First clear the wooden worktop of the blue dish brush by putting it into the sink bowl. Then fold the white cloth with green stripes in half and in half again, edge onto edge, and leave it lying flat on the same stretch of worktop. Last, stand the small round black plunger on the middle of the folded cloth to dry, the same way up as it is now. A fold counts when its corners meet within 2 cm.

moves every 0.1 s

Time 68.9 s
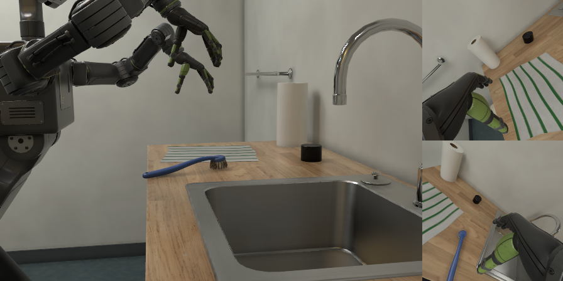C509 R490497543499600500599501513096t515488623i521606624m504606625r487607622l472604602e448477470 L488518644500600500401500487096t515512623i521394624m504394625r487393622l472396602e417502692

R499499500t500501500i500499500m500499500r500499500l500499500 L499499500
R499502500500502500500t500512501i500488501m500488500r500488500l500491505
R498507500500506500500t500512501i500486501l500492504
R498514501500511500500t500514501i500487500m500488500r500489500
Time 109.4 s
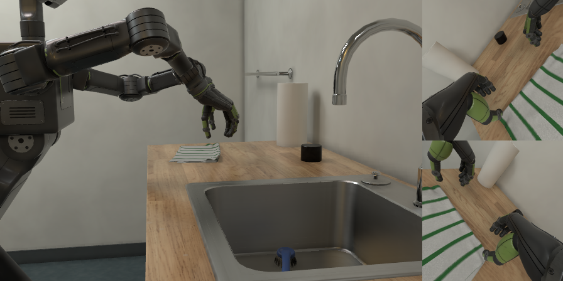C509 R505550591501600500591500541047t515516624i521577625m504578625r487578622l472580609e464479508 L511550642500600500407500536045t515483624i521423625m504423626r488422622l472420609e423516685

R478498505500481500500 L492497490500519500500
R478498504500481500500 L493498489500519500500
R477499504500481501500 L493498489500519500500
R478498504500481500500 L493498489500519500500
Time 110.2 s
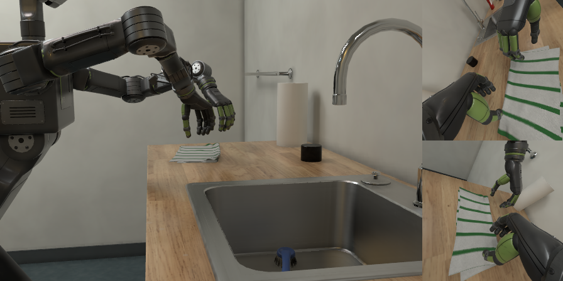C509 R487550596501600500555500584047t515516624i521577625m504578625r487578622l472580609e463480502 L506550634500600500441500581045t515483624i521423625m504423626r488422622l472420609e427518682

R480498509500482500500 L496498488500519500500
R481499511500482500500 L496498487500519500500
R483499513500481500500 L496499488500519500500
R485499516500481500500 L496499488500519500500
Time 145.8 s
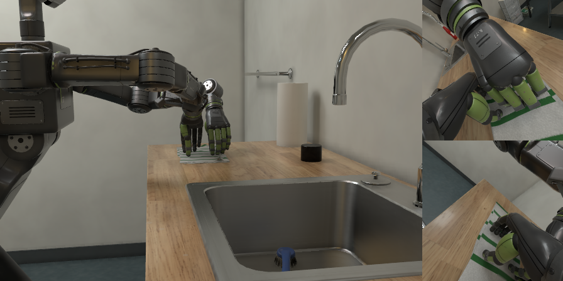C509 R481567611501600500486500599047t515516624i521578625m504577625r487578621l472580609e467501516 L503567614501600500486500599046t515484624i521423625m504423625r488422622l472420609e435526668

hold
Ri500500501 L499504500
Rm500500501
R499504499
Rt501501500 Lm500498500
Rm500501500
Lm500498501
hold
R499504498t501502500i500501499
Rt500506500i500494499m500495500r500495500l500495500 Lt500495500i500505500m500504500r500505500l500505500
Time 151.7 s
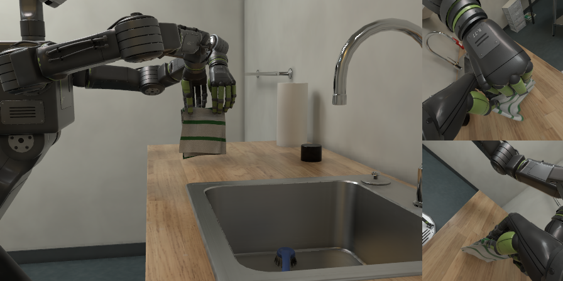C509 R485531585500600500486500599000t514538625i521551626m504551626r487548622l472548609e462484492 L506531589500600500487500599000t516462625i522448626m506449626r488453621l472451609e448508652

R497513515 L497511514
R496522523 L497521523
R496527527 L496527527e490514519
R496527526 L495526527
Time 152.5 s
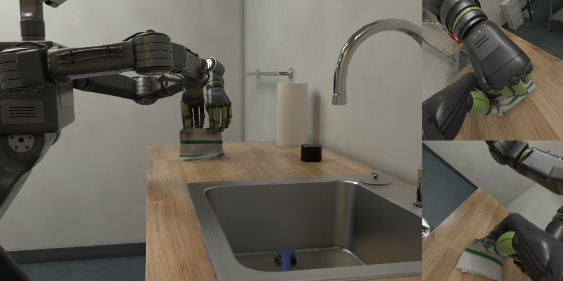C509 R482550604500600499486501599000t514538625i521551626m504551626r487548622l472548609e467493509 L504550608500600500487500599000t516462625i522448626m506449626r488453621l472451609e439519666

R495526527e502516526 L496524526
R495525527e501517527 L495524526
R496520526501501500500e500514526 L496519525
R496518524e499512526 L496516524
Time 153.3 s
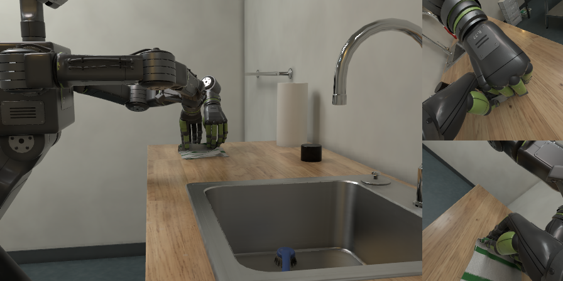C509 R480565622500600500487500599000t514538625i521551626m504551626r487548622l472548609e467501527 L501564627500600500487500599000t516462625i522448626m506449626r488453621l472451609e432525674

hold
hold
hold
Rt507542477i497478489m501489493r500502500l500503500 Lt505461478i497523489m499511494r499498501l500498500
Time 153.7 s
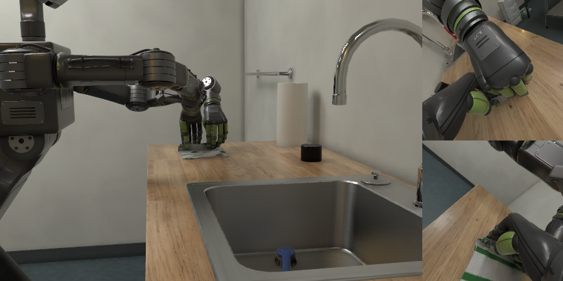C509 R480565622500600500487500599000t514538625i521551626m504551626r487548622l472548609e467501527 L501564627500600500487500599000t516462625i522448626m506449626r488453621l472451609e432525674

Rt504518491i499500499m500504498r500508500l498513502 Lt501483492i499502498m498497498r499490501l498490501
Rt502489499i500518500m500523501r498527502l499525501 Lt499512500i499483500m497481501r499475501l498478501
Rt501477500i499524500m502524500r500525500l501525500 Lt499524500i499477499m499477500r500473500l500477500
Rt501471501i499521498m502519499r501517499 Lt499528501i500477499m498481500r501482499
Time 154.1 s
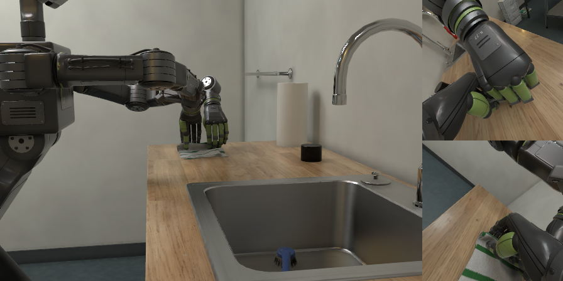C509 R479565623500600500487500599022t515531624i521566626m503569626r486570624l471572611e467501527 L501564627500600500487500599022t515470624i521433626m505432626r487430622l470431610e432525674

Rt500484500i500512499r502507498l502508498 Lt500515500i500489499m499490499r501492499l501490499
Rt500495500i500504500 Lt500504500l501494499
Rm500501500 Lt500499500m500499500
Rt500501500i500499500r500501500l500501500
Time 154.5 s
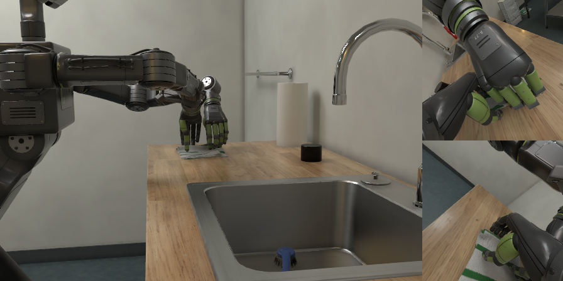C509 R479565623500600500487500599048t515515624i521578626m504578625r488577622l473580609e467501527 L501564627500600500487500599046t515484624i521422625m504422625r488422622l472421609e432525674

hold
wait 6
R499499503 L498500503
R498501510 L498501510
R496501519 L497501519
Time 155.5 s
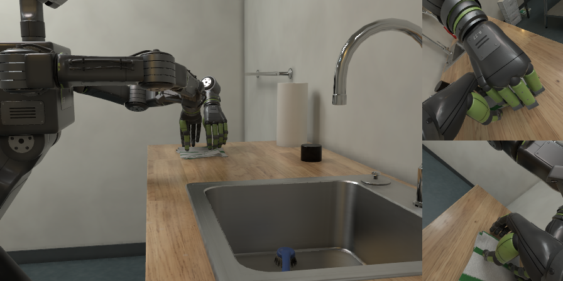C509 R479565625500600500487500599047t515516624i521577625m504578625r488578622l473580609e466501529 L501565629500600500487500599046t515484624i521422625m504422625r488422622l472420609e431525675

R495500525 L495499525
R495492525e494512526 L495492526
R496481521e494509520 L496481522
R497472509e497499509 L498473512
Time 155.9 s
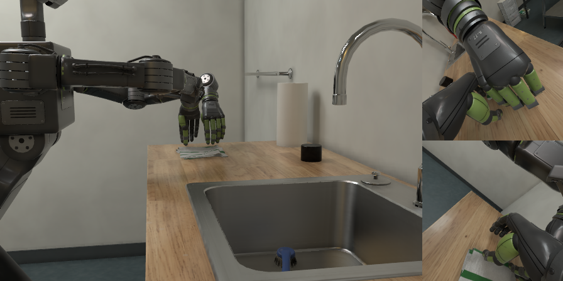C509 R478561636500600500487500599047t515516624i521577625m504578625r488578622l473580609e464505539 L500560640500600500487500599046t515484624i521422625m504422625r488422622l472420609e428523679

R499467495e502487498 L499471500
R500471479e506485481 L502473489500500500500
R499480464 L506476480
R499486456 L510478474
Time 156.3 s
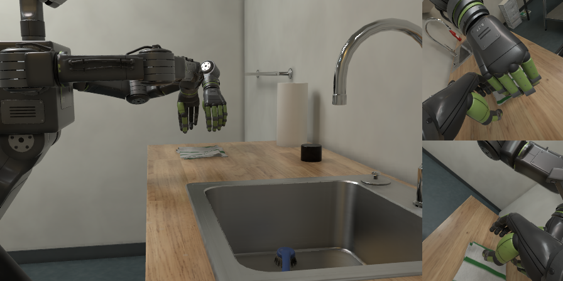C509 R478550626500600500487500599047t515516624i521577625m504578625r488578622l473580609e466499531 L502549635500600500487500599046t515484624i521422625m504422625r488422622l472420609e431518677

R499495452e505497456 L512489470
R499497459e502497462 L511493473
R499498471e500499473 L507496480
R498499483e500501487 L503498488
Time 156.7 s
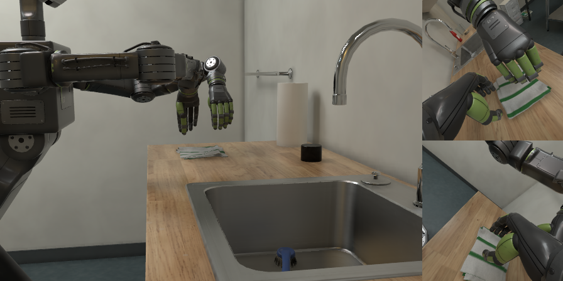C509 R478549610500600500487500599047t515516624i521577625m504578625r488578622l473580609e467498514 L506547625500600500487500599046t515484624i521422625m504422625r488422622l472420609e437516671

Re500501496
hold
hold
hold
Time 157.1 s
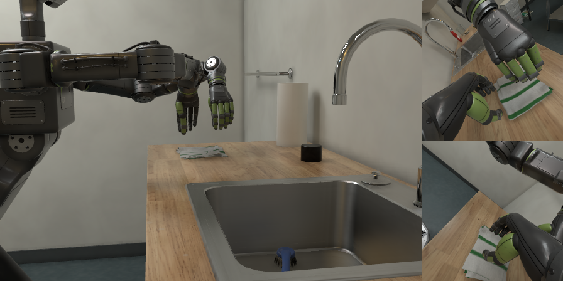C509 R478549610500600500487500599047t515516624i521577625m504578625r488578622l473580609e467498512 L506547625500600500487500599046t515484624i521422625m504422625r488422622l472420609e438516670

R499499497500503500500 L499499497502501500500
R498499494499508499500 L499499495503501500500
R497499492499514499500 L499499493505502500500
R496500490499517499500 L498500491506503500500
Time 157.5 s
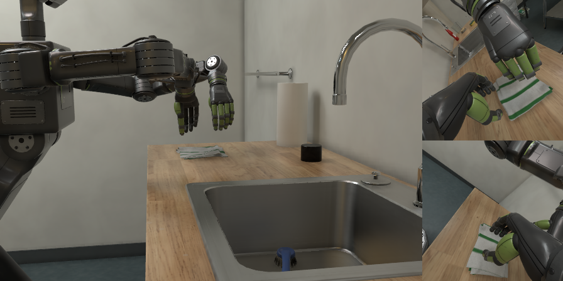C509 R477550608501600498502501600047t515516624i521577625m504578625r488578622l473580609e467495510 L506547623500600505489495599046t515484624i521422625m504422625r488422622l472420609e439515669

R496501489498519498500 L498500490507503501500
R496500490498519498500e497480494 L497501491507502501500
R497500490498519499500 L497501491506502500500
R497500490498519499500 L497501491506503500500
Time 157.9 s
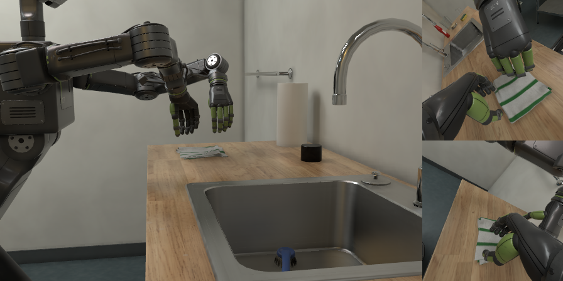C509 R477550603502600495530504595047t515516624i521577625m504578625r488578622l473580609e466487507 L506548620499599515493485599046t515484624i521422625m504422625r488422622l472420609e441514665

R496500490498519499500 L497501492507503500500
R496500491498519499500 L497502492507503501500
R496501491498520498500 L496502490506503501500
R496501490498520498500 L495502490505502500500
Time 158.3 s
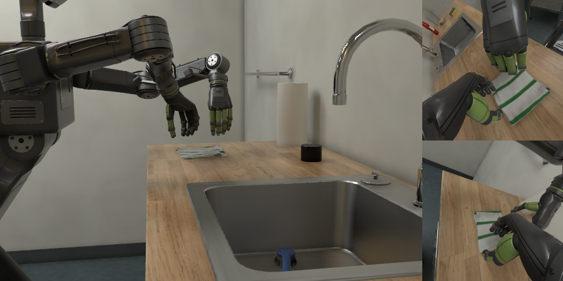C509 R475551599503600491556506583047t515516624i521577625m504578625r488578622l473580609e465483508 L505549617499597524497476597046t515484624i521422625m504422625r488422622l472420609e443512662

R497501490498519499500 L493504489
R497501491498519499500 L491506488501500500500
R497502491498519499500e500494510 L490507488e499504501
R497503490498519498500 L490508489e499503501
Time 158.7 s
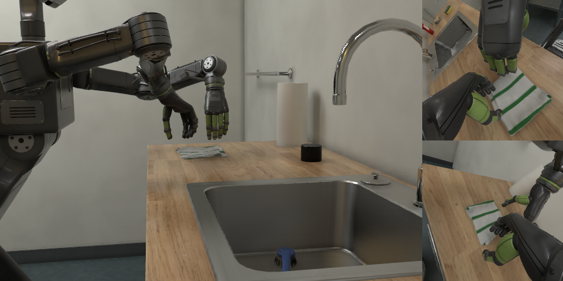C509 R475552595502599488577506564047t515516624i521577625m504578625r488578622l473580609e465481510 L501552612499597526498474597046t515484624i521422625m504422625r488422622l472420609e443514661

R498508487498519498500 L490509490
R500512486498519499500 L489509490
R502516487498518499500 L490508491
R503518490498515499500 L491508493
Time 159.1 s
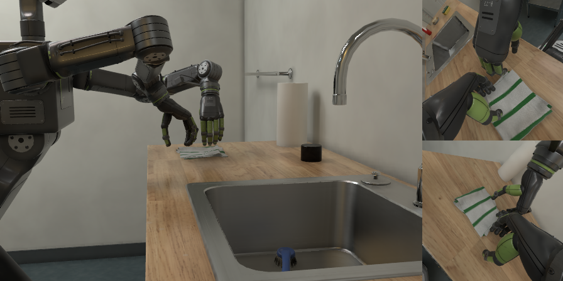C509 R475558590500599485591506540047t515516624i521577625m504578625r488578622l473580609e466483514 L497556608499597526498474597046t515484624i521422625m504422625r488422622l472420609e442516662

R502516493499512499500 L493506495
R502511495499509499500 L495504497
hold
L497500499
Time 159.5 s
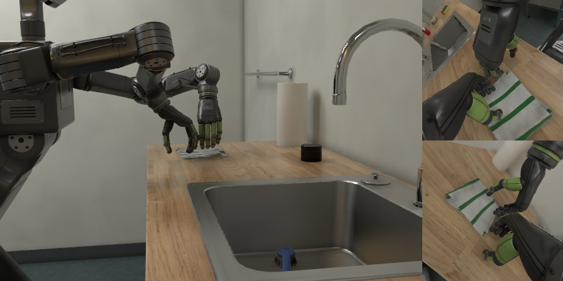C509 R476562588500599483595505530047t515516624i521577625m504578625r488578622l473580609e466486517 L496558607499597526498474597046t515484624i521422625m504422625r488422622l472420609e441518663

R499499500 L498499499
hold
R499500499
R499504499500501500500 L499504499
R499509499 L499510500
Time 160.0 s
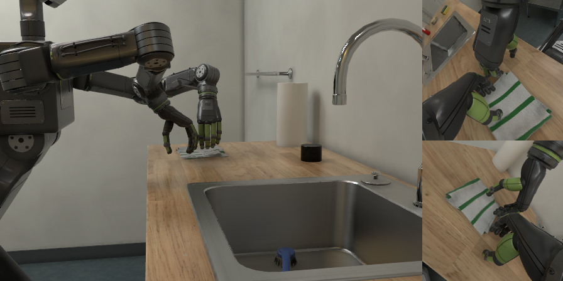C509 R476562588500599483595505530047t515516624i521577625m504578625r488578622l473580609e466486517 L496559607499597526498474597046t515484624i521422625m504422625r488422622l472420609e441518663

R499510499 L499512500
R499509499 L499510500
R499506499 L499508499
R499504499 L499507499
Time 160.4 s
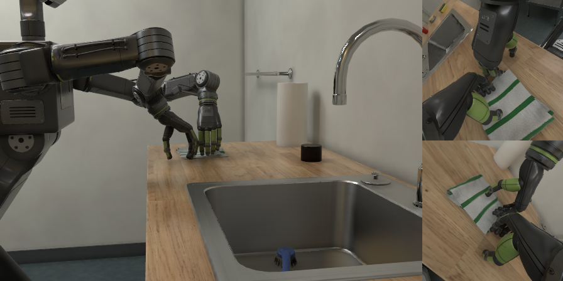C509 R476566588500599483595505530046t515516624i521577625m504578625r488578622l473580609e467489518 L496564607499597526498474597046t515484624i521422625m504423625r488422622l472420609e441521663

L499504499
hold
R499501499i501501500
Li500499501
Lm500498501
Ri501501501
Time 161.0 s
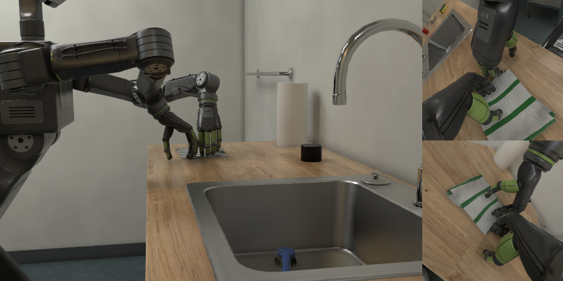C509 R476566588500599484595505530046t515516624i521577625m504578625r488578622l473580609e467489518 L496564607500597525498475597045t515484624i521424625m504424625r488422621l472420609e440521663

hold
Li501498500
Li501497500m500497500
Ri500502500 L501502500
L503501500
R499501499 L504501501m500497501
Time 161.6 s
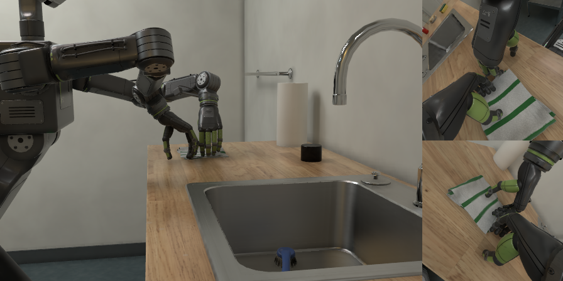C509 R476566588500599484595505530047t515516624i521577625m504578625r488578622l473580609e467489518 L497564607499597525498475597046t515484624i522423625m504423625r488422621l472420609e441521662

L504501501
L504501500i499497501
L505501500
L505501500
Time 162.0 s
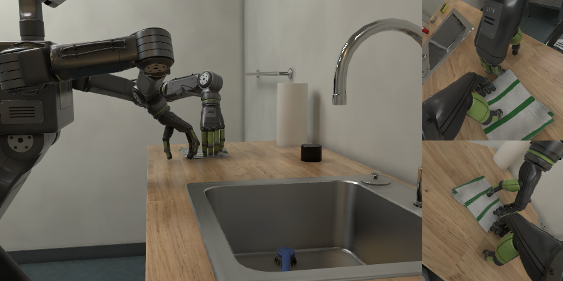C509 R476566588500599484595505530048t515516624i521579625m504578625r488578622l473580609e467489518 L499564607499597525498475597047t515484624i522422626m504422625r488422621l472420609e442521661

L504501500i499499500
Ri500498500 Lm500499501
hold
Ri500497500 Lm499500501
hold
L500502501m499499500
Ri501497500
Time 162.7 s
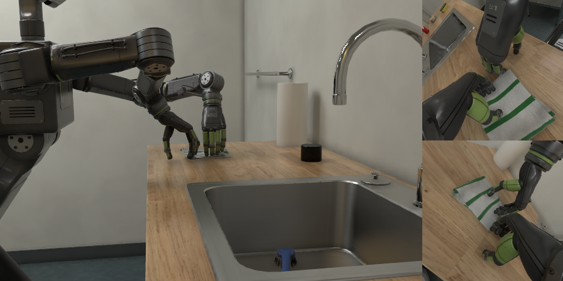C509 R476566588500599484595505530048t515516624i521579625m504578625r488578622l473580609e467489517 L499564607499597525498475597046t515484624i521422626m504423626r488422621l472420609e442521660

Ri501496500 L502501501m500499500
L503501501
Ri500496500 L504501501i499499499
L504501500
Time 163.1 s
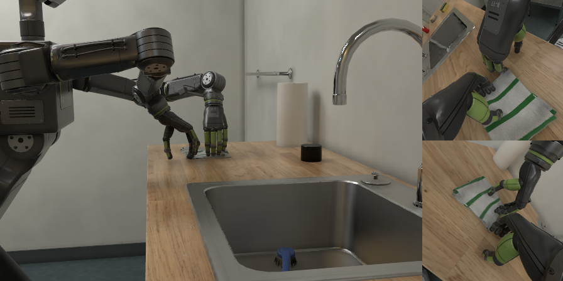C509 R476566588500599484595505530047t515516624i522578626m504578625r488578622l473580609e467489517 L501564607499597525498475597046t515484624i521423625m504423625r488422621l472420609e443520659

Ri500496500 L504501500
L504500500i500499500
hold
Ri499496500 Li501499501m499498501
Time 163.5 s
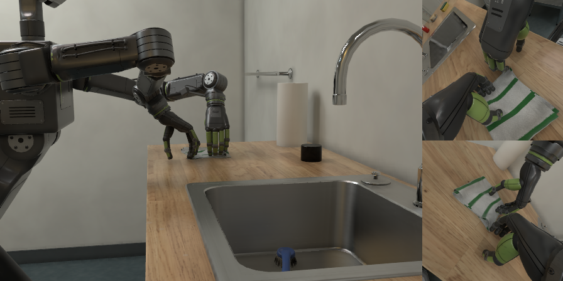C509 R477566588500599484595505530047t515516624i521578626m504578625r488578622l473580609e467489517 L502564607499597525498475597046t515484624i521422625m504423625r488422621l472420609e443520658

hold
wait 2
R498497497i500496499
R498492496 L499499501
R499485494i500499499 L498487502
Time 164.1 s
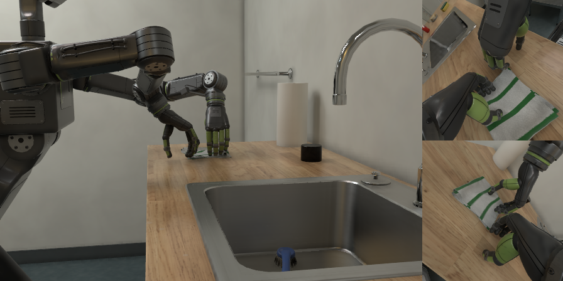C509 R476564587500599483595505530045t515516624i521574625m504578625r488578622l473580609e467488517 L502564608499597525498475597046t515484624i521422626m504422626r488422621l472420609e443520658

R498481492i500503500 L497474504i500500501
R497480490 L495467507i500501500
R497481489 L493469508m500501499
R498485491 L494480505
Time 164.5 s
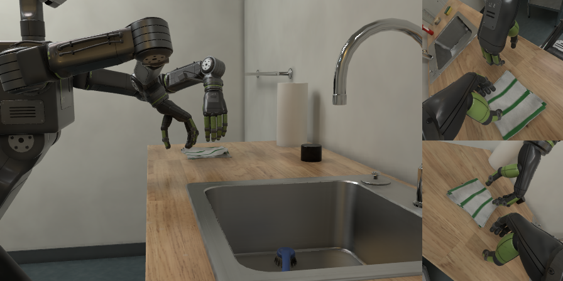C509 R476556583500599483595505530046t515516624i521577625m504578625r488578622l473580609e466484512 L500551610500597526497474597046t515484624i521423626m504422625r488422621l472420609e443515661

R499490494 L497492502
R499495497
hold
R499499500
hold
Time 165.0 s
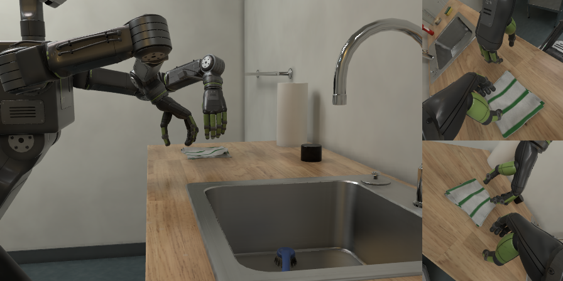C509 R476555583499599483595506530046t515516624i521577625m504578625r488578622l473580609e465482510 L500551611499597526498474597046t515484624i521423626m504423625r488422621l472420609e443514662

hold
hold
R507496496502500498500t500488500i500513500m500512500r500513500l500512499 L498497507499497499500
R515494493503499495500t500476500i500524500m500524500r500523501l499521495e498497487 L497493516497493499500
R523491490505499493500t500475499i500525499m500525500r500526500l499521493e497498480 L495489526496489498500
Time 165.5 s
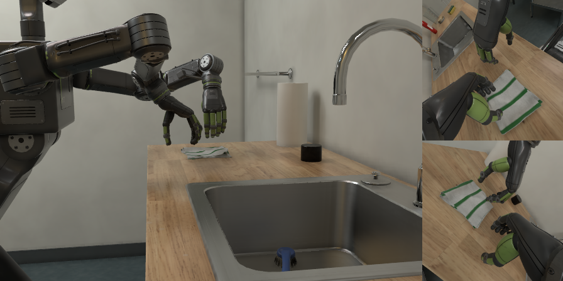C509 R479554581503599486595502530071t515504625i521590626m504590625r488591623l472593608e465482507 L500550614499597524493476597046t515484624i521423626m504423625r488422621l472420609e441515665

R530489488506499491500t500483498m500516500e496499476 L493487532494486497500
R533488486506499491500i500506499 L493486536493484497500
R534488486506499491500 L493486536494484498500
R534488486507499490500 L493486536494484497500
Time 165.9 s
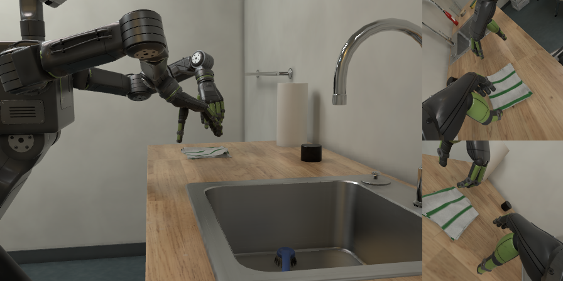C509 R493549577515599494594487531096t515488623i521606624m504606625r488607622l471604602e463482497 L497544629499599515470486594046t515484624i521423626m504423625r488422621l472420609e431515678

R534489486507499490500 L493486535494484497500
R533489486506499490500e494505480 L493486535494484497500e474497523
R534488486506498490500e494504482 L493486535494485497500e473495522
R534488486507498491500e494507482 L493486536493485498500
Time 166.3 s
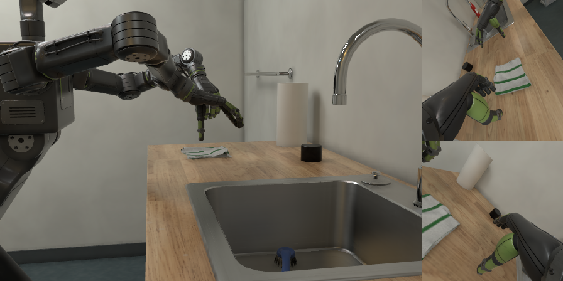C509 R509545571530595504590471531096t515487623i521606624m504606625r488607622l471605602e460484487 L495539644501600505449496586046t515484624i521423626m504423625r488422621l472420609e419514689

R533489486507499491500e495510484 L493485535493484498500
R531490487506499491500e496510487 L494487532494485497500
R527490489505499492500e497509490 L494488528495487497500
R521492491504500494500e498508493 L495491522497490498500
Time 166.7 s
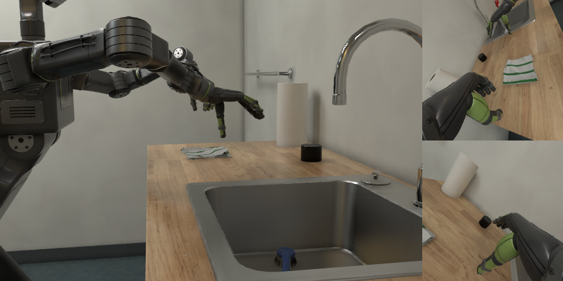C509 R522541567540591512586459530096t515487623i521606624m504606625r488607622l471605602e458488481 L493534656504600497433505574046t515484624i521423626m504423625r488422621l472420609e408513696

R515494493504500495500e499507496 L496493515498493499500
R507497496 L498496507
hold
R499499498 L499499499500500500500
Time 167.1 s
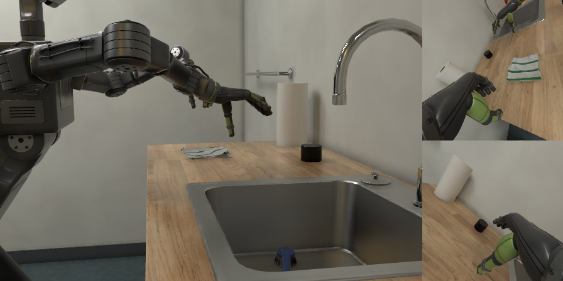C509 R528539565545588516583453529096t515487623i521606624m504606625r488607622l471605602e458490480 L492532662506600495427508568046t515484624i521423626m504423625r488422621l472420609e405512697

hold
hold
hold
L499499498
hold
